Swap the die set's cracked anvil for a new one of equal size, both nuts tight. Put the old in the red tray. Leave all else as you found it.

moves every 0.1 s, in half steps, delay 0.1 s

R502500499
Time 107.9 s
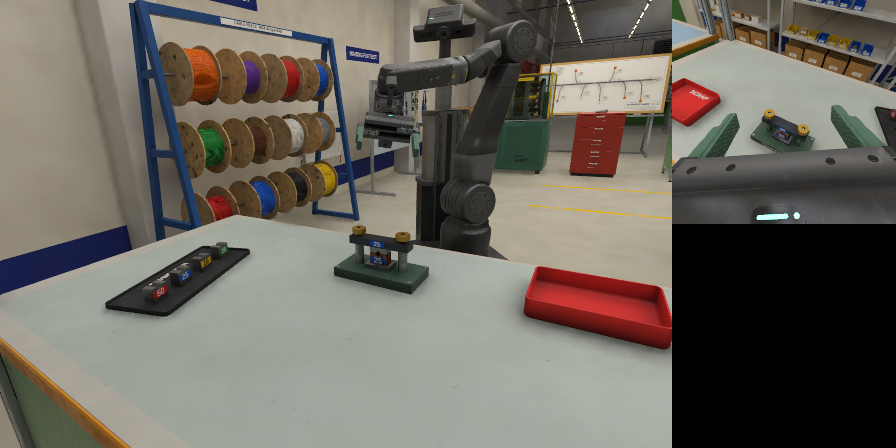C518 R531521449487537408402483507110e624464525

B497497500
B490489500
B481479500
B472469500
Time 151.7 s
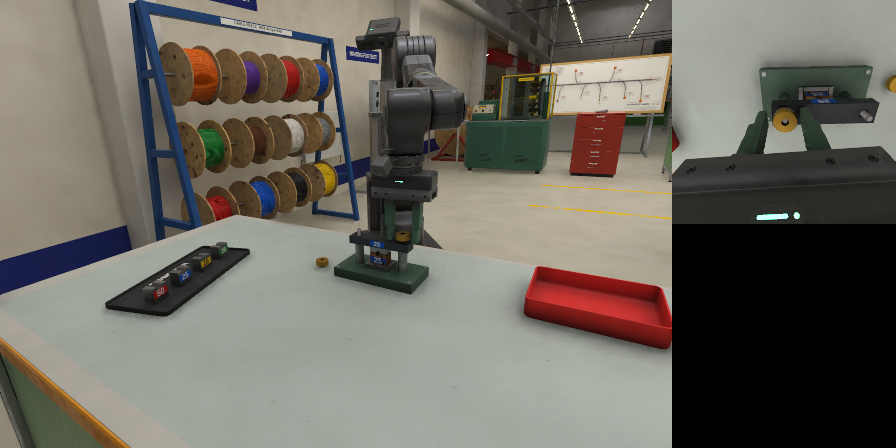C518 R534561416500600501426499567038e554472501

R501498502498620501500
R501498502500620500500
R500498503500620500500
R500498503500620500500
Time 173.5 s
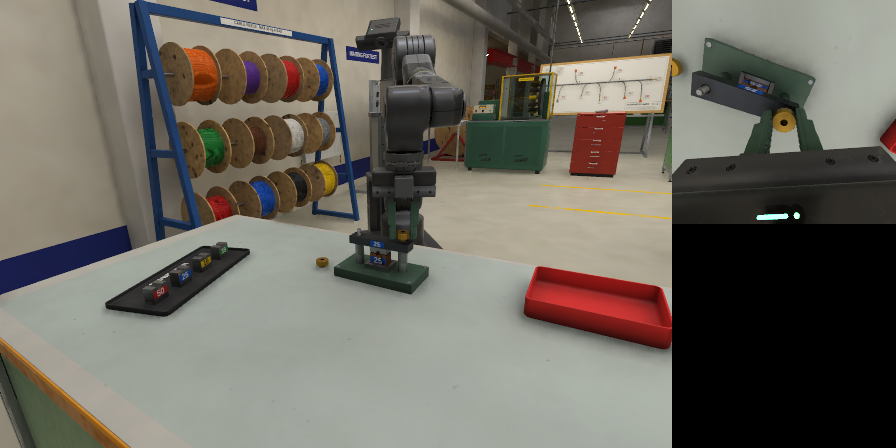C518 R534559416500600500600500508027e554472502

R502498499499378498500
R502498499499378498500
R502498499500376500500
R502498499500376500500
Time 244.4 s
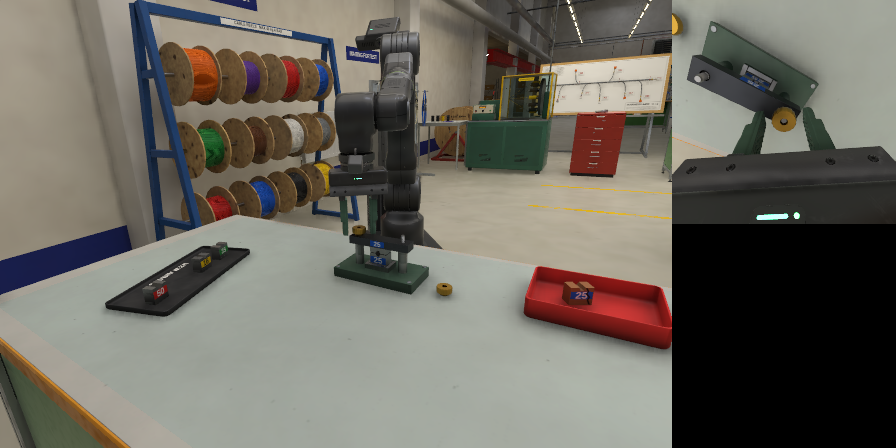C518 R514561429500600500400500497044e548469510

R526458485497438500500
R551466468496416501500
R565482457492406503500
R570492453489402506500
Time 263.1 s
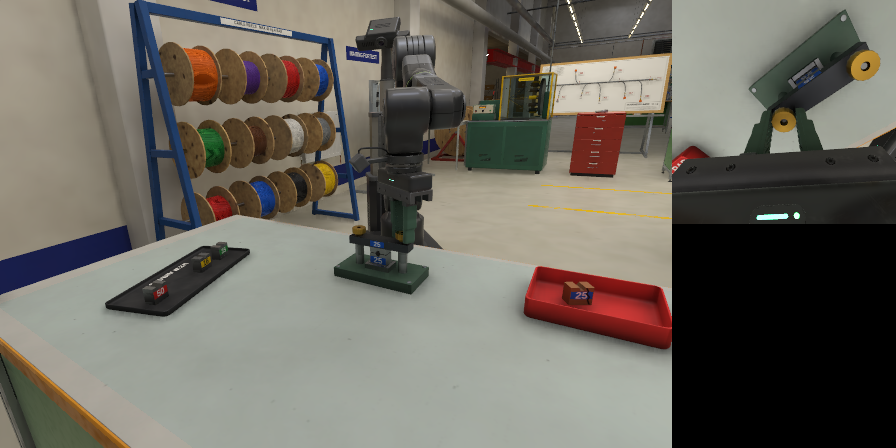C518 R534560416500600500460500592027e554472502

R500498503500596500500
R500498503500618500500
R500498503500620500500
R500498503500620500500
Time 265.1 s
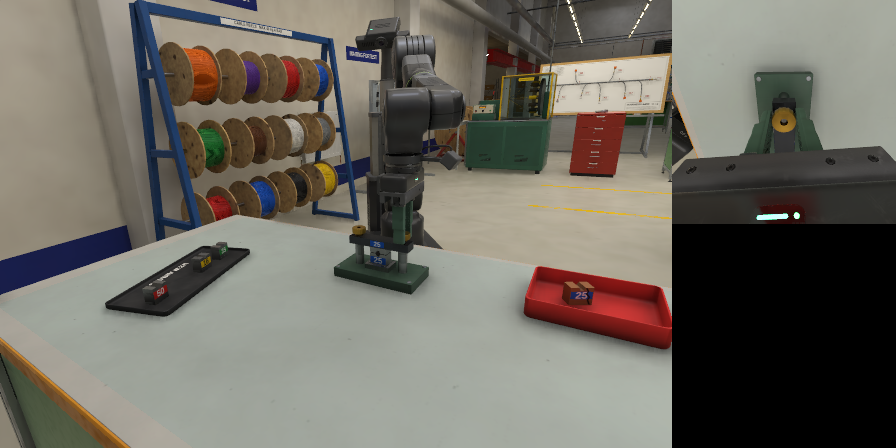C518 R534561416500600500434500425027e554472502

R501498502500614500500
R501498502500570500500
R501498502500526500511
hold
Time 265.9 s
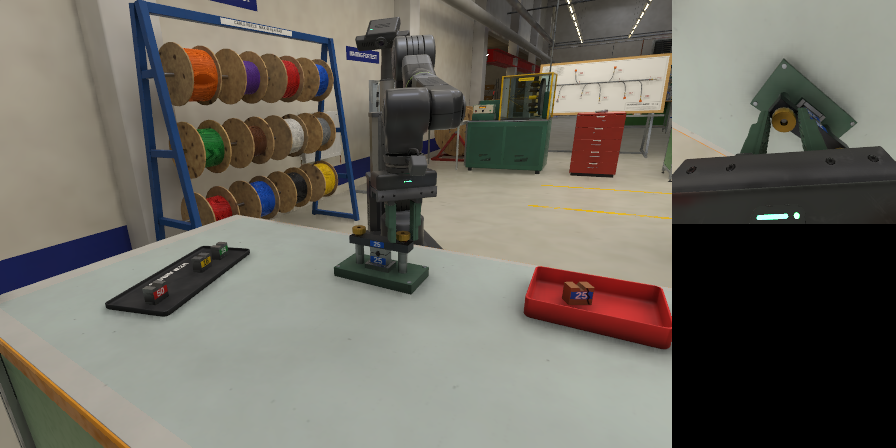C518 R534560416500600500402500482038e554472502

hold
hold
R500498503500450500500
R500498503500400500500
R500498503500380500500
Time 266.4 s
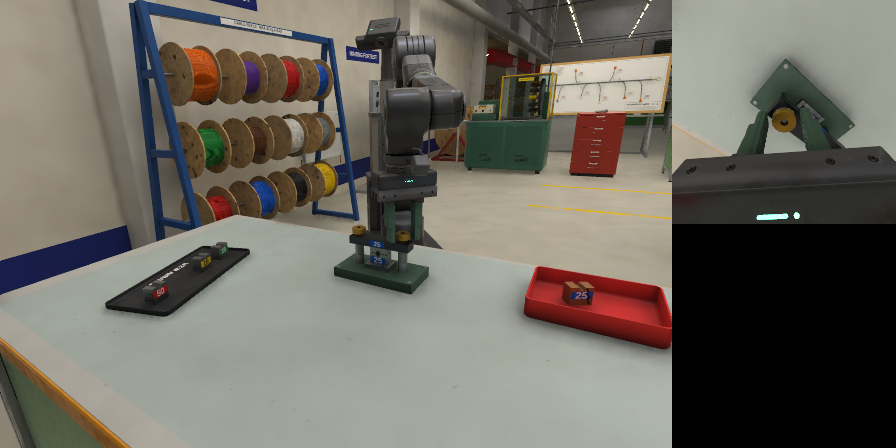C518 R534560416500600500409500458038e554472502

R501500502500380500500
R501500502500380500500
R501498502500380500500
R500498503500378500500
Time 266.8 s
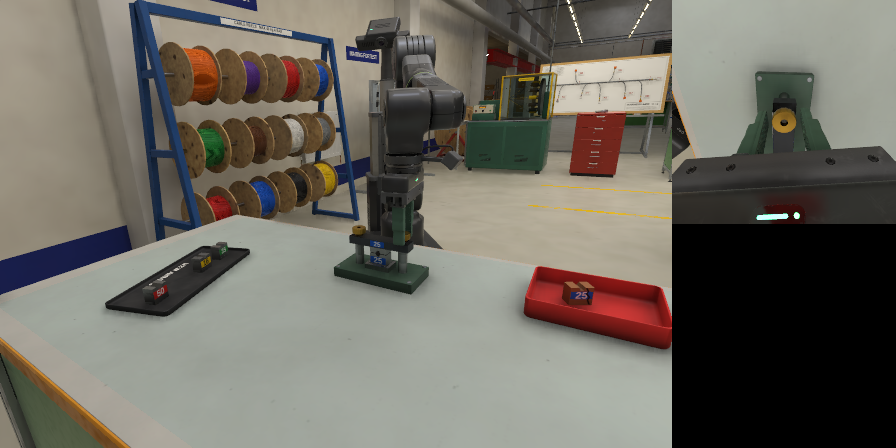C518 R534561416500600500476500403038e554472502

R500498503500378500500
R500498503500380500500
R501498502502380499500
R501500502502378499500
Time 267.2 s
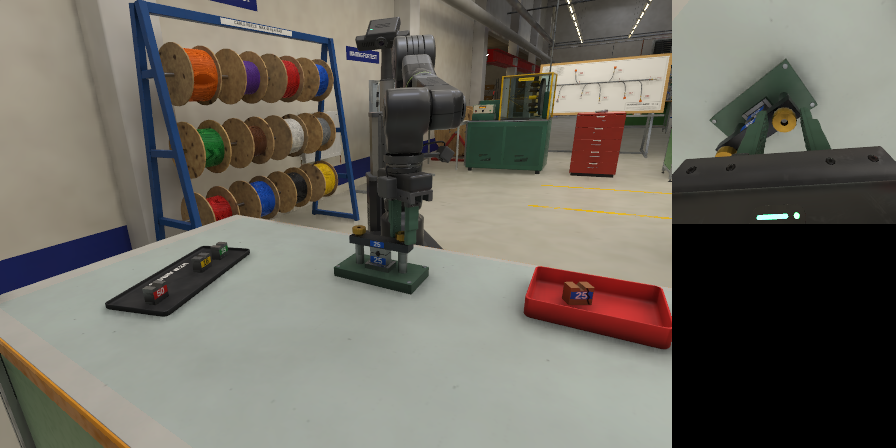C518 R534560416500600500561500421038e554472502

R501500502500378500500
R500498503500380500500
R500498503500380500500
R501498502500380500500
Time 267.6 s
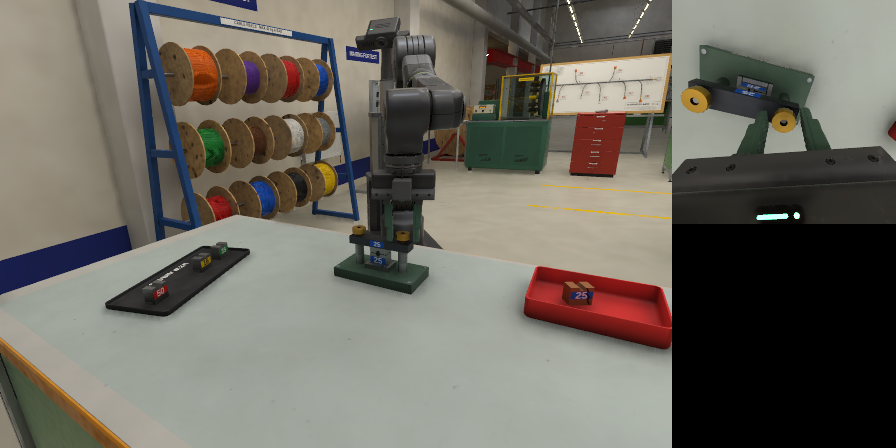C518 R534560416500600500600500499038e554472501

R501498502500380500500
R501498502500378500500
R500500503500378500500
R500498503500380500500
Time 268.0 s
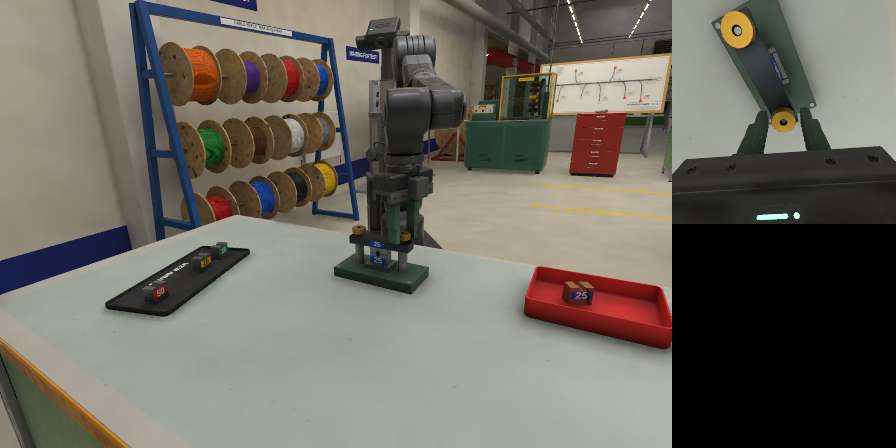C518 R534560416500600500563500578038e554472502

R500498503500380500500
R501498502499380498500
R501500502499388498462
R501498502500428500500
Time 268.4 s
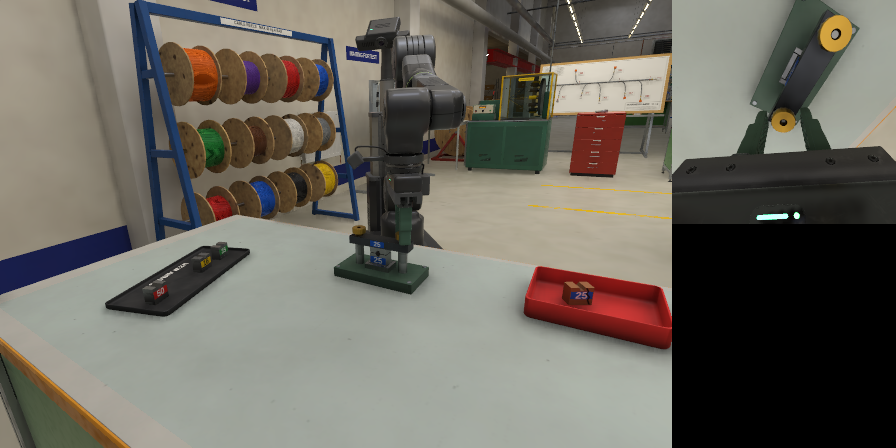C518 R534561416500600500480500598038e554472502

hold
R500498503500496500500
hold
hold
R500498503500508500500
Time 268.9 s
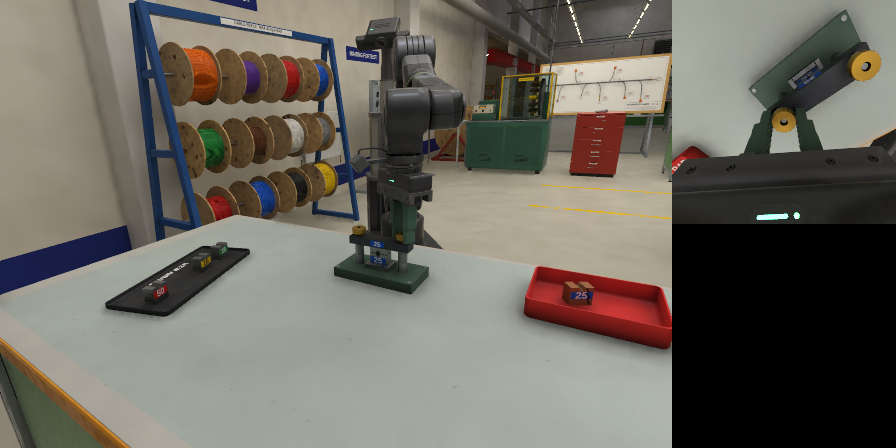C518 R534561416500600500459500591027e554472502

R500498503500550500500
R500498503500596500500
R500498503500616500500
R500498503500620500500
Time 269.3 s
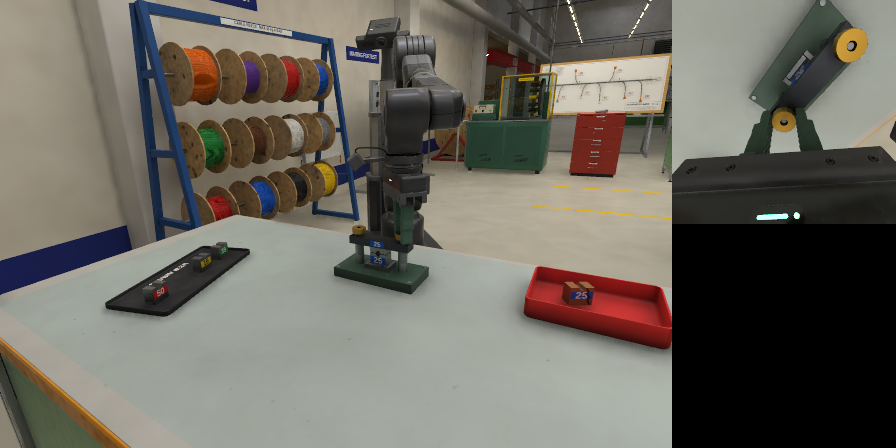C518 R534561416500600500505500600027e554472502

R500498503500620500500
R500498503500620500500
R500498503501622502500
R500498503501622502500
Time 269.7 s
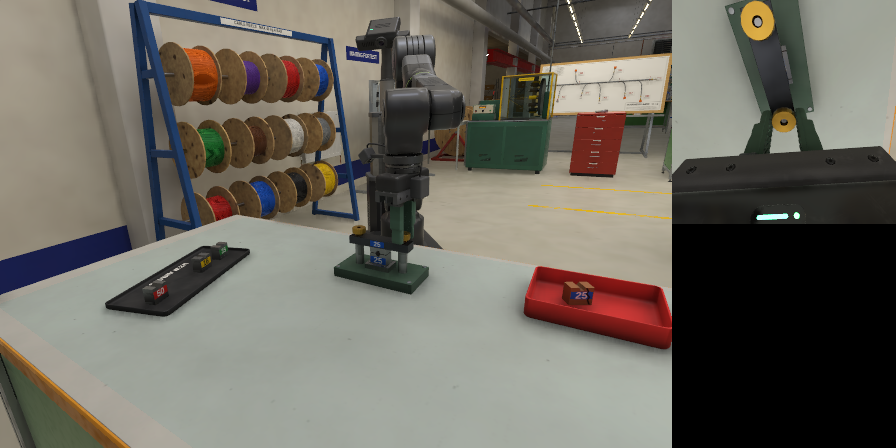C518 R534561416500600500581500558027e554472502

R500498503500620500500
R500498503500620500500
R500498503500622500500
R500498503500622500500
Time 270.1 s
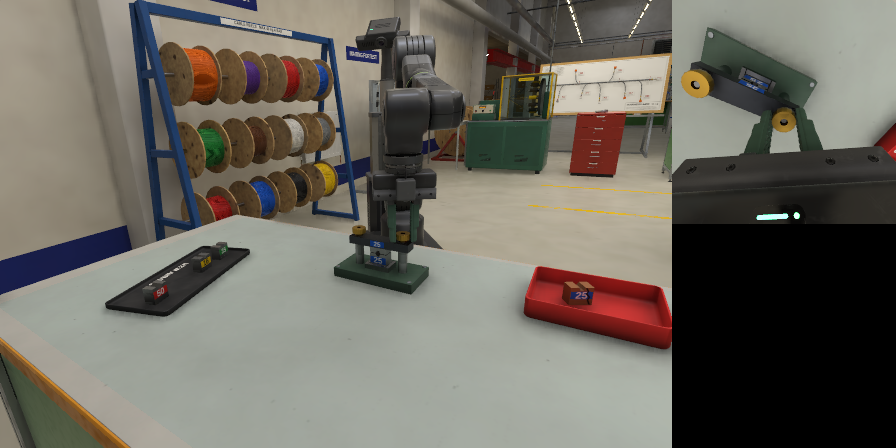C518 R534561416500600500596500473027e554472502

R501498504500620500500
R501498504500620500500
R501498504500622500500
R501498502500622500500
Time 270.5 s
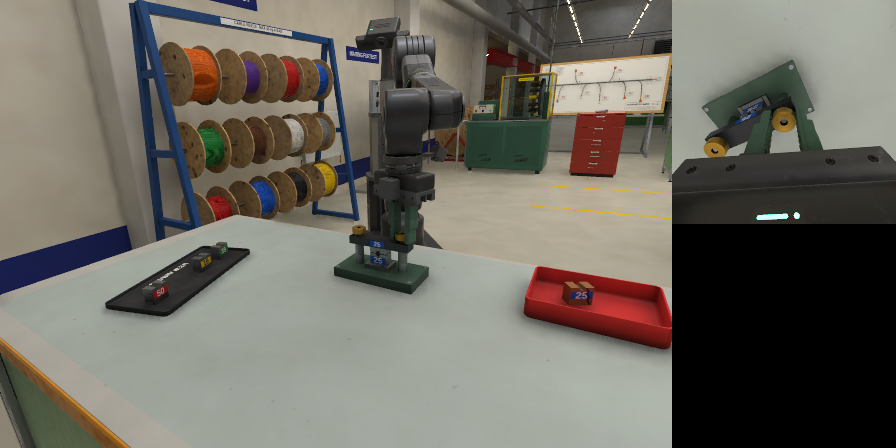C518 R534561416500600500539500408027e554472502

R501498502501620502500
R501498502500620500500
R501498502500622500500
R501498502500622500500
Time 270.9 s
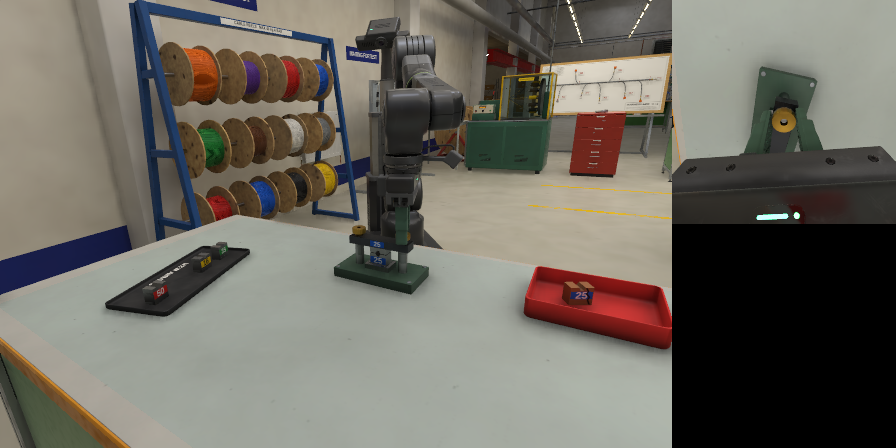C518 R534561416500600500452500412027e554472502

R501498502500620500500
R501498502500612500500
R501498502500572500500
R501498502500526500511
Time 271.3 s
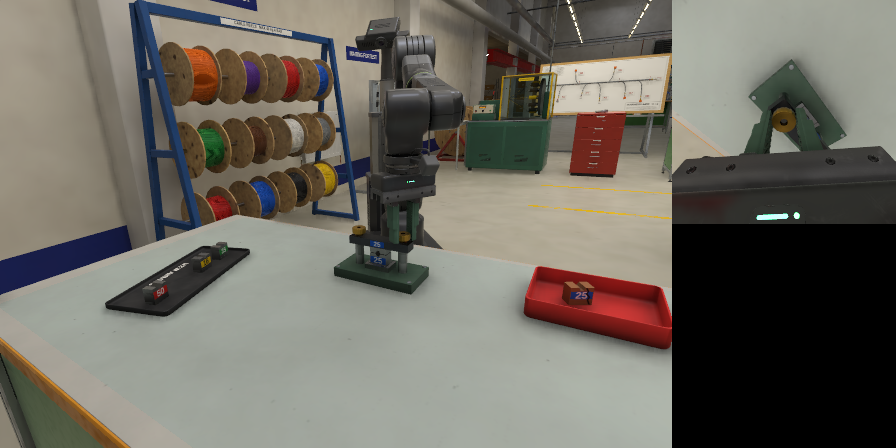C518 R534561416500600500403500477027e554472502

R501498502500504500500
hold
hold
hold
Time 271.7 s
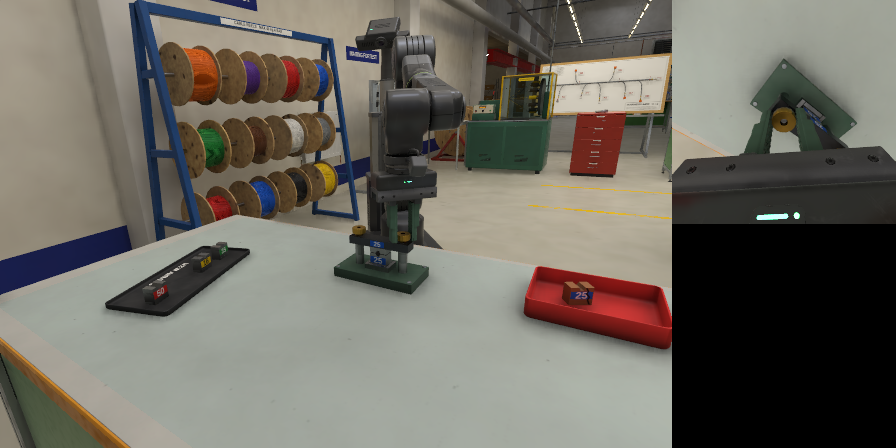C518 R534561416500600500402500482038e554472502

hold
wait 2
R500500503500452500500
R500500503500402500500
R500498503500382500500
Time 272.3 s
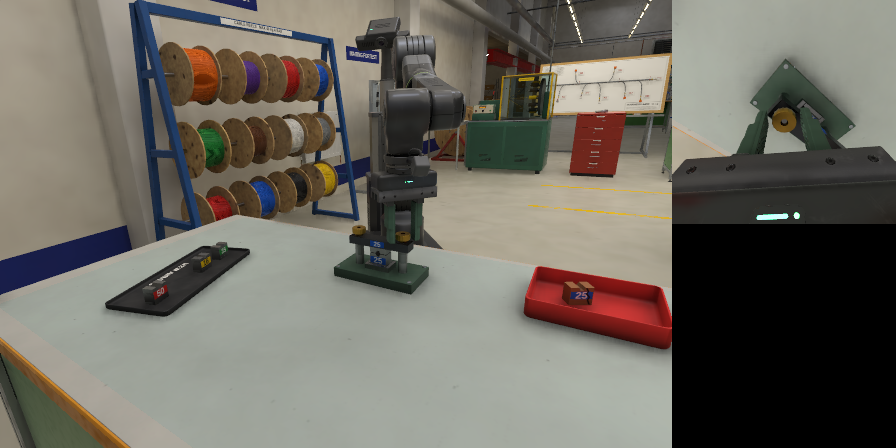C518 R534561416500600500409500458038e554472501

R501498502500382500500
R501498502500382500500
R501498502500382500500
R500498503500380500500
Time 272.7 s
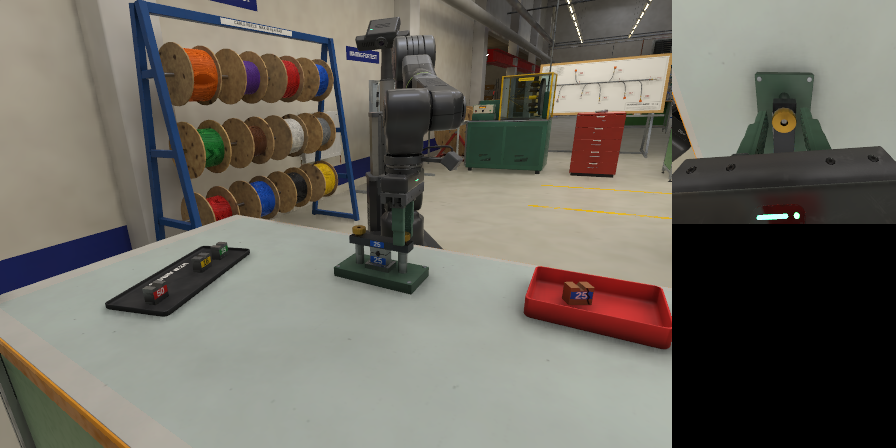C518 R534561416500600500474500403038e554472502

R500498503500380500500
R500498503500382500500
R501500502500382500500
R501500502500382500500
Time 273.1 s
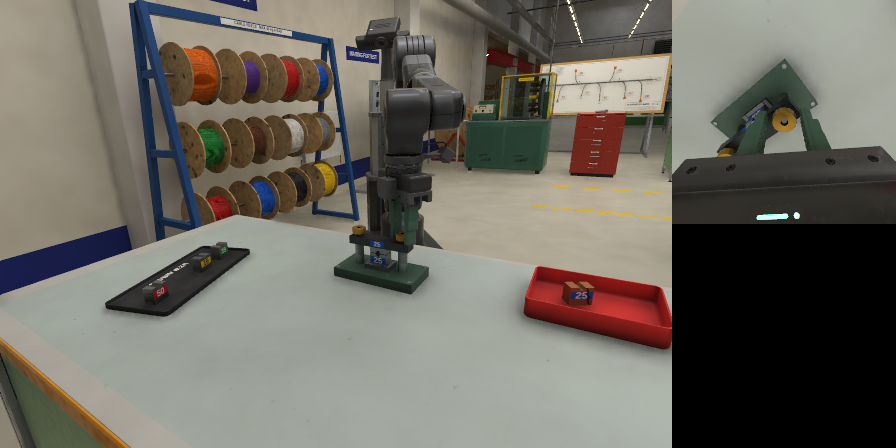C518 R534561416500600500558500419038e554472502

R501498502500382500500
R500498503500380500500
R500498503500380500500
R501498502500382500500
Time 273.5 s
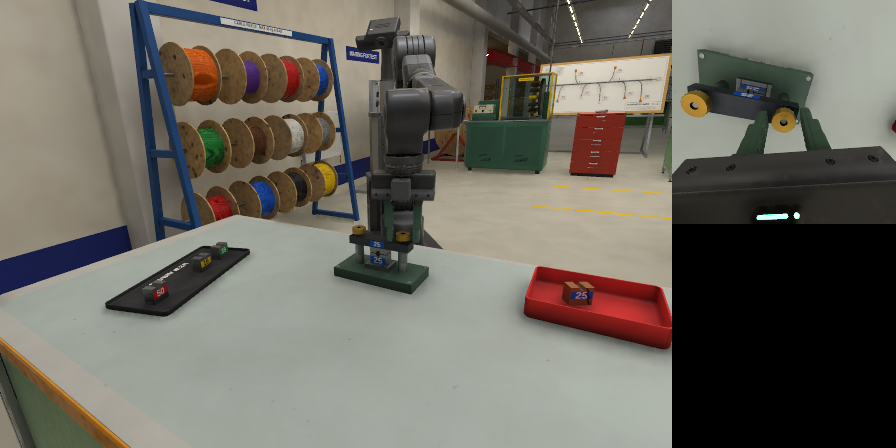C518 R534561416500600500600500494038e554472502

R501498502500382500500
R501500502500382500500
R500500503500382500500
R500498503500380500500
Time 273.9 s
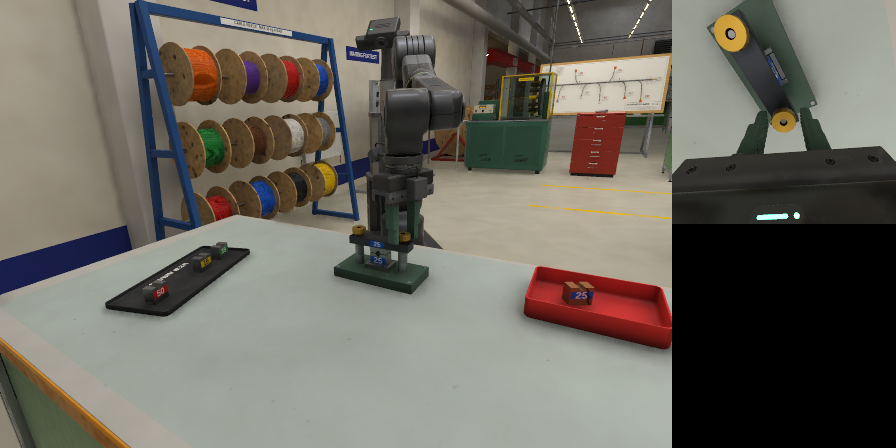C518 R534561416500600500569500573038e554472502

R500498503500380500500
R501498502500382500500
R501498502500382500500
R501498502500382500500
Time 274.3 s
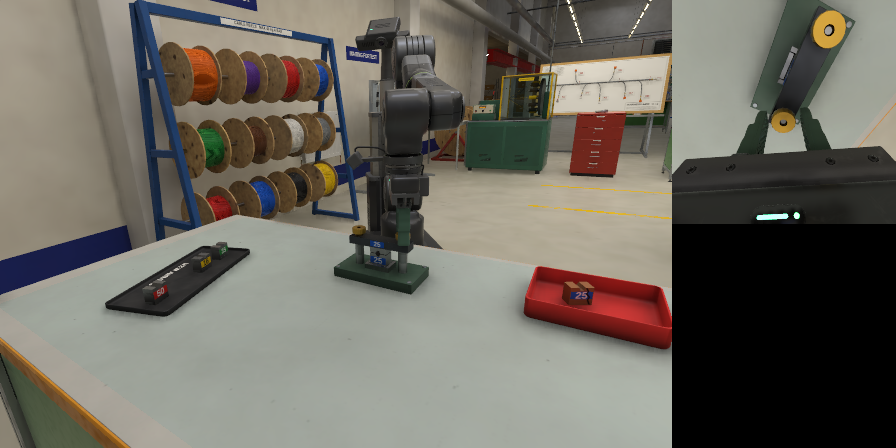C518 R534561416500600501487500599038e554472501

R501498502498390501462
R501500502498430501500
R500498503500474500500
hold
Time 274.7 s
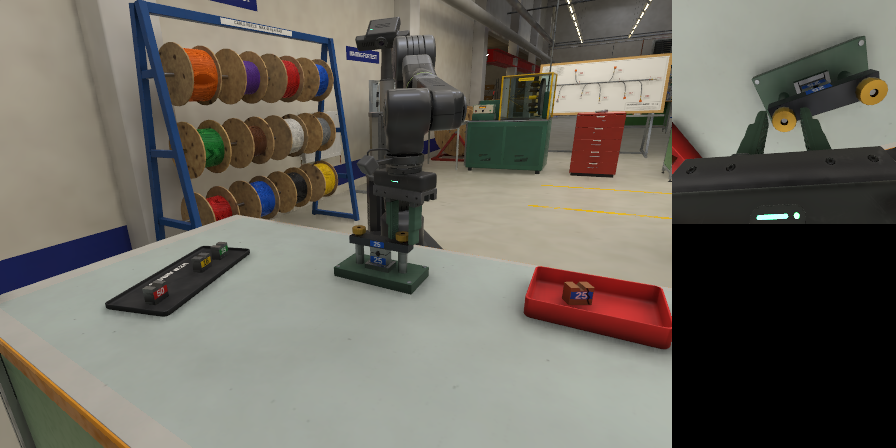C518 R534561416499600500430500572027e554472502

hold
hold
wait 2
R498498501500508500500
R498498501500546500500
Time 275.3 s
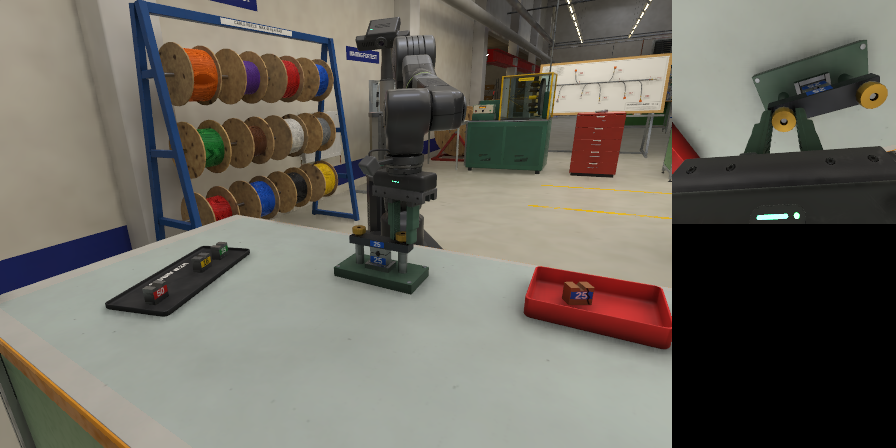C518 R534561416500600500432500573027e554472501

R498498501500590500500
R498498501500612500500
R500498503500616500500
R500498503500614500500
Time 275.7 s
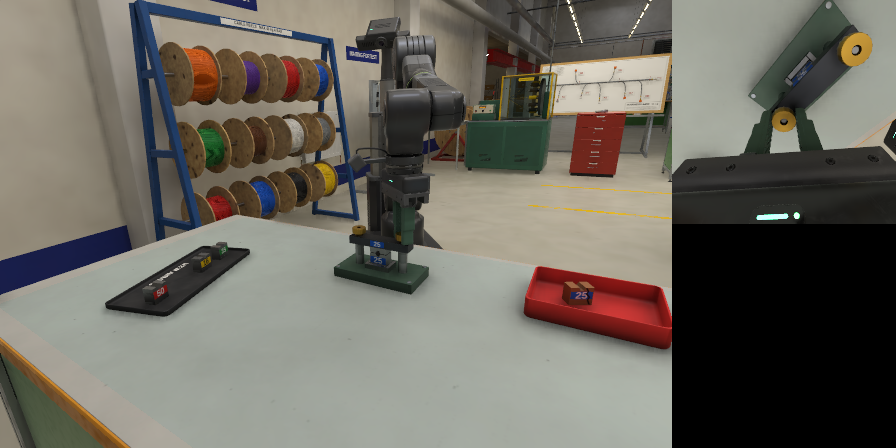C518 R534561416500600500499500600027e554472501

R500498503500614500500
R500498503500614500500
R500498503500616500500
R500498503500614500500
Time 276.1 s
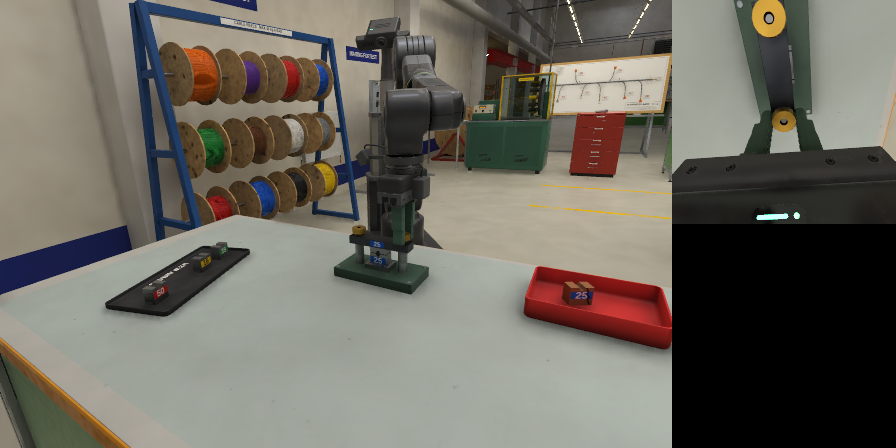C518 R534561416500600500574500567027e554472501

R500498503501614502500
R500498503501614502500
R501498504500614500500
R501498504500614500500
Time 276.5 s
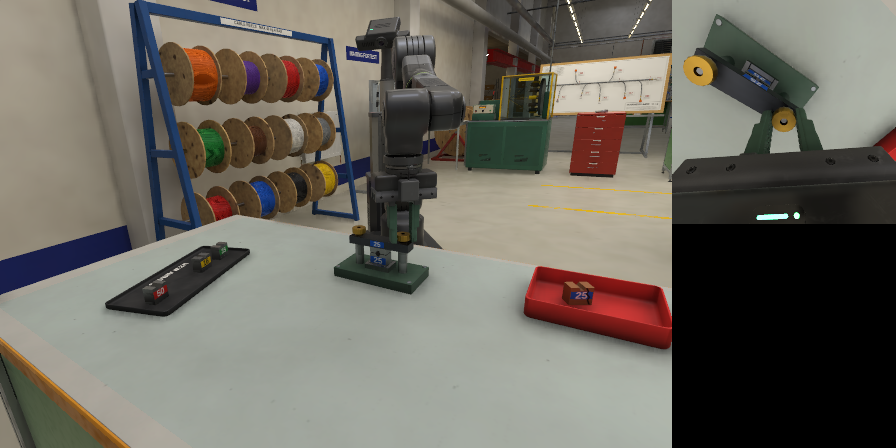C518 R534561416500600500599500489027e554472501

R501498504501614502500
R501498504501614502500
R501498504500614500500
R501498504500614500500
